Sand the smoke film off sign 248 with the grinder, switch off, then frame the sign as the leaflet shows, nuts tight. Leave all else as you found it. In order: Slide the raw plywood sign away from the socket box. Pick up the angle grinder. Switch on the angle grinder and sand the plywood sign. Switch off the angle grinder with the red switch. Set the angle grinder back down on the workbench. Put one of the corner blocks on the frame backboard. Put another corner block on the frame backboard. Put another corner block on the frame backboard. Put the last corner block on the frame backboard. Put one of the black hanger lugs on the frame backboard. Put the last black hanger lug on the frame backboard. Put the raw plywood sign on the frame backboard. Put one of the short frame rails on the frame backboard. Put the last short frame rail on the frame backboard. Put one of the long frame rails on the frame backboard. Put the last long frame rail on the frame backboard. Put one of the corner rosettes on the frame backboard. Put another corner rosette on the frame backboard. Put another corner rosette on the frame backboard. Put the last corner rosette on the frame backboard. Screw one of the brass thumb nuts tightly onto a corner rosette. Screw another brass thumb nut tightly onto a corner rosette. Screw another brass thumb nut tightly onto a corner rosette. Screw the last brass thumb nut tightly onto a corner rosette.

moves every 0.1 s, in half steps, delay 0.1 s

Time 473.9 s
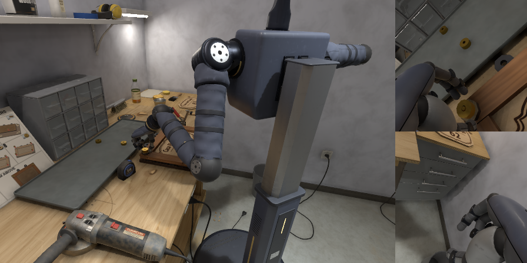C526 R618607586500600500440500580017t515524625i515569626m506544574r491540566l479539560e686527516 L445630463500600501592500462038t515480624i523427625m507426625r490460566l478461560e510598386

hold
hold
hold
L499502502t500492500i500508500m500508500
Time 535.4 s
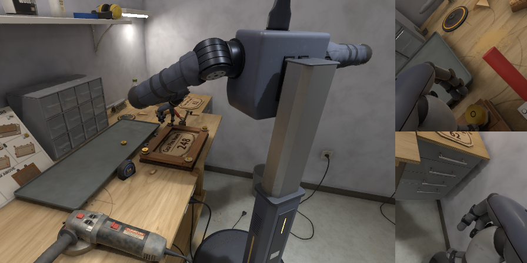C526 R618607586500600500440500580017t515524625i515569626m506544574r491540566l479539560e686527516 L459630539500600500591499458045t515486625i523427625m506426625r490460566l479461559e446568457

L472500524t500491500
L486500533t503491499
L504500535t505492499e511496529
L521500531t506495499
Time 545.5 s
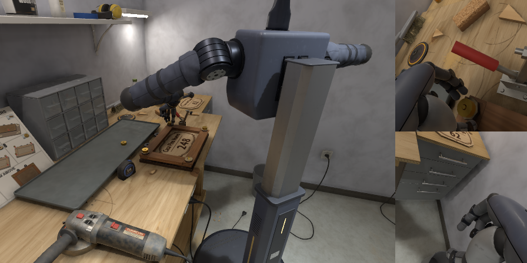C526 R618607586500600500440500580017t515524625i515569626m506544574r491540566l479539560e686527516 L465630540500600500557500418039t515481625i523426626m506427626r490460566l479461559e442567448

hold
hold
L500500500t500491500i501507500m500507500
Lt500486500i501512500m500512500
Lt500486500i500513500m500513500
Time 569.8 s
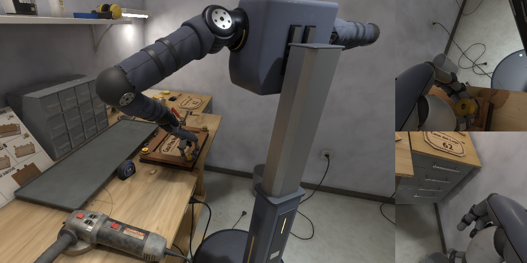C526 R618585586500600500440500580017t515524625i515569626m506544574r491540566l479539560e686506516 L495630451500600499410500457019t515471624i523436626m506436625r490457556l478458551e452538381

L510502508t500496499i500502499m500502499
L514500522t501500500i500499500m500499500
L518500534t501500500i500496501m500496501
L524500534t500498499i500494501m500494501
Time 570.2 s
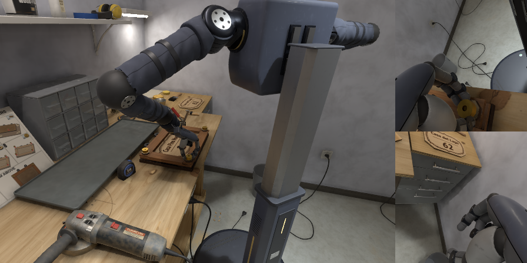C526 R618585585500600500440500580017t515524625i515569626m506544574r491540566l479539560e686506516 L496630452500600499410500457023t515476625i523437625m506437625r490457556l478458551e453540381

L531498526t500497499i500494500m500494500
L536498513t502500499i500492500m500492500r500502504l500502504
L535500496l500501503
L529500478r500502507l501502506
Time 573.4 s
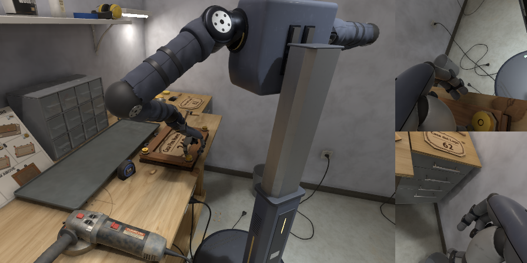C526 R618586586500600500440500580017t515524625i515569626m506544574r491540566l479539560e686506516 L501630458500600500410500457043t511485624i523426626m506426625r490460566l478461559e456547384

L519500469t506494500
L504502463t509497500e500476481
L489502464t509502501
L473502474t508506502
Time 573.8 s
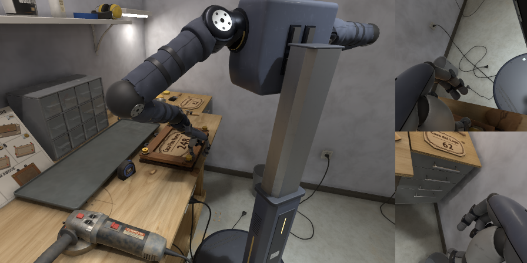C526 R618586586500600500440500580017t515524625i515569626m506544574r491540566l479539560e686506516 L505630453500600500409500458031t511473623i523426626m506426625r490460566l478461559e457545381

L464504487t505508502
L462502506t501509502
L469500515t498507501
L475498510t496505500
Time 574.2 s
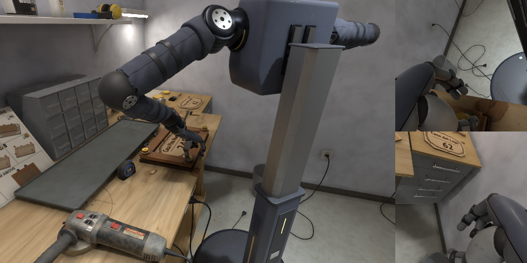C526 R618585585500600500440500580017t515524625i515569626m506544574r491540566l479539560e686506516 L498630451500600499410500457039t521480625i523426626m506426625r490460566l478461559e453539381

L479498499t495502500
L489500494t497499499
L497500497t498497500
hold
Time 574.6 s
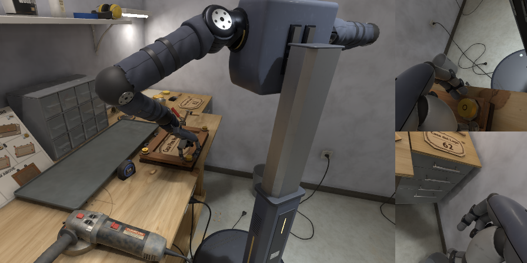C526 R618586586500600500440500580017t515524625i515569626m506544574r491540566l479539560e686506516 L495630451500600499410500457042t516483625i523426626m506426625r490460566l478461559e451538382

Lt499498500
hold
L504500501
L509502505
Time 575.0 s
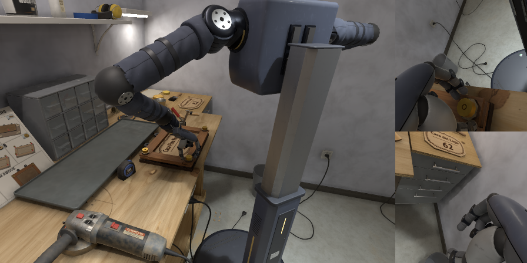C526 R618586586500600500440500580017t515524625i515569626m506544574r491540566l479539560e686506516 L495630451500600499410500457039t515480625i523426626m506426625r490460566l478461559e451538382

L510502519
L513500530
L519500530
L526500524
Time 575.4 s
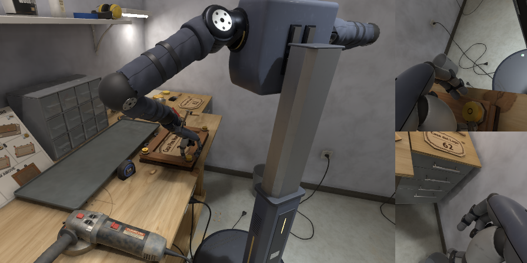C526 R618585586500600500440500580017t515524625i515569626m506544574r491540566l479539560e686506516 L497630455500600499410500457042t515483625i523426626m506426625r490460566l478461559e453542383

L531498509t502496500
L534498493t503495499
L528500480t503496499
L519500469t506497500
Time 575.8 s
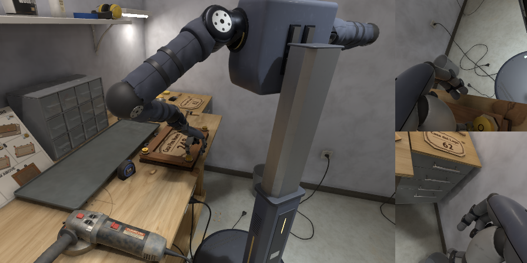C526 R618586586500600500440500580017t515524625i515569626m506544574r491540566l479539560e686506516 L503630458500600500409500457040t511481624i523426626m506426625r490460566l478461559e456547383

L505502461
L487502464t507503501
L473502476t505506501
L465502490t503508501
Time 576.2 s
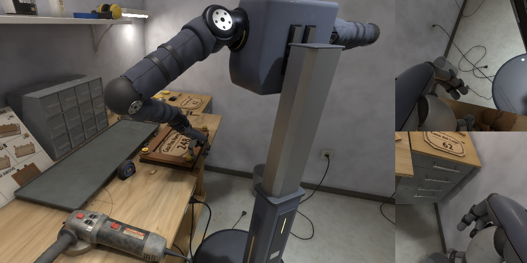C526 R618586586500600500440500580017t515524625i515569626m506544574r491540566l479539560e686506516 L505630451500600499409500458032t516473624i523426626m506426625r490460566l478461559e455543381

L466502505t499507501
L471502517t497507501
L482500528t495505500
L498500531t495501500
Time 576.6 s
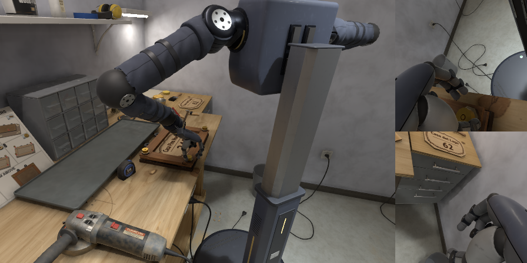C526 R618585586500600500440500580017t515524625i515569626m506544574r491540566l479539560e686506516 L497630452500600499410500457042t520484625i523426626m506426625r490460566l478461559e452540383

L513500528t496499500e518536504
L524500521t496496500
L530500506t498495499
L532500494t501493499
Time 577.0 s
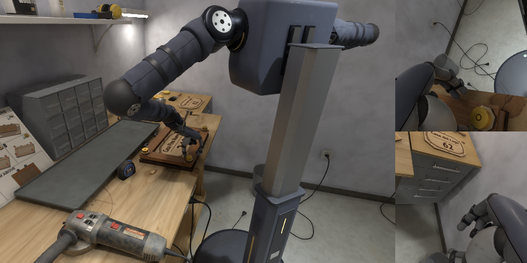C526 R618586586500600500440500580017t515524625i515569626m506544574r491540566l479539560e686506516 L500631458500600499410500457045t513486625i523426626m506426625r490460566l478461559e455546384

L528500480t504494499
L519500471t505495500
L505500461t508497501
L490502463t509502501
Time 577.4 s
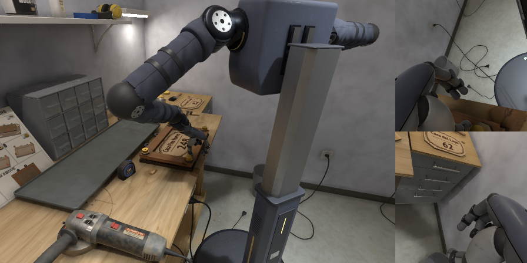C526 R618586586500600500440500580017t515524625i515569626m506544574r491540566l479539560e686506515 L505630455500600500409500458035t509476623i523426626m506426625r490460566l478461559e457547382

L474502472t508506502
L465504486t505509502
L463504491t501510501
L468500495t498507500
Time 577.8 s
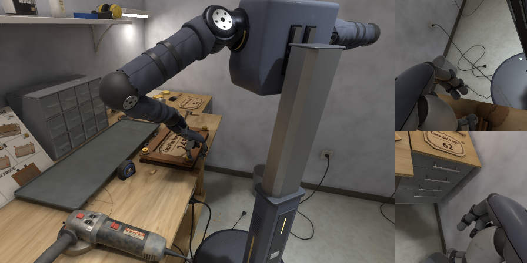C526 R618585585500600500440500580017t515524625i515569626m506544574r491540566l479539560e686506516 L501630450500600500410500457035t520477624i523426626m506426625r490460566l478461559e453540381

L475498504t497503500
L481498512t496499500
L490498509
Lt498498500
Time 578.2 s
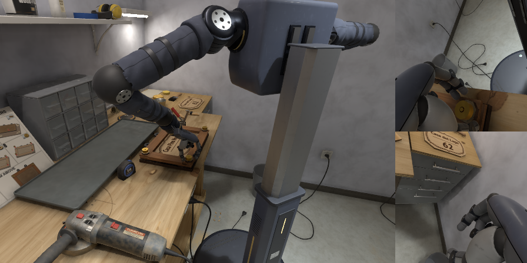C526 R618586586500600500440500580017t515524625i515569626m506544574r491540566l479539560e686506516 L495630450500600499410500457041t517482625i523426626m506426625r490460566l478461559e450537382

hold
hold
L500500500
hold
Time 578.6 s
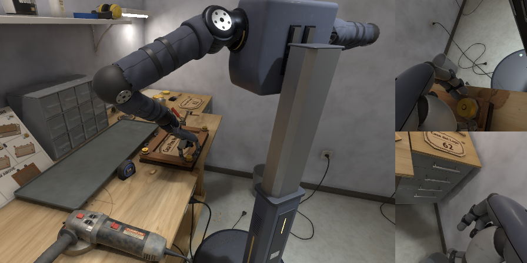C526 R618586586500600500440500580017t515524625i515569626m506544574r491540566l479539560e686506516 L495630451500600499410500457039t515481625i523426626m506426625r490460566l478461559e450537383

L504500501
L509502505
L510502519
L512500532
L517500531
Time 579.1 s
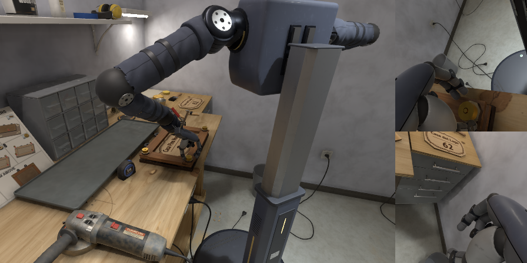C526 R618585586500600500440500580017t515524625i515569626m506544574r491540566l479539560e686506516 L497630453500600499410500457039t515481625i523426626m506426625r490460566l478461559e451540383

L526498524
L533498509t501495500
L534500495t502494499
L529500478t504494499
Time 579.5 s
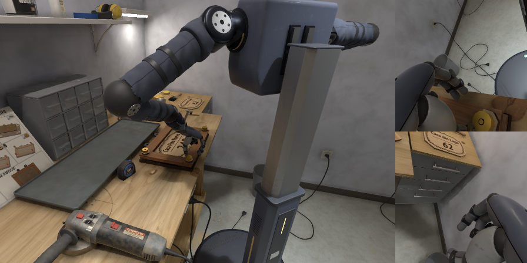C526 R618586586500600500440500580017t515524625i515569626m506544574r491540566l479539560e686506516 L501630458500600500409500457042t512483625i523426626m506426625r490460566l478461559e455546384

L518500468t505497500
L502502463t507500501
L487502466t507504501
L474502476t505507501e488470492
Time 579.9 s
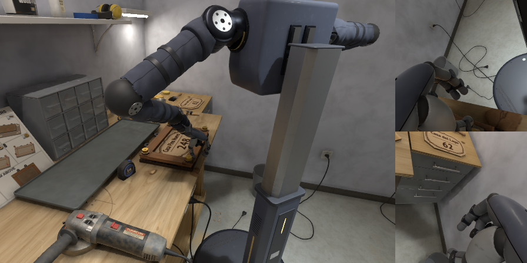C526 R618586586500600500440500580017t515524625i515569626m506544574r491540566l479539560e686506516 L505630453500600500409500458032t514473623i523426626m506426625r490460566l478461559e455544382

L467502486t502509501e486474497
L465502492t499507501
L468502495t497506501
L475498504t496501500
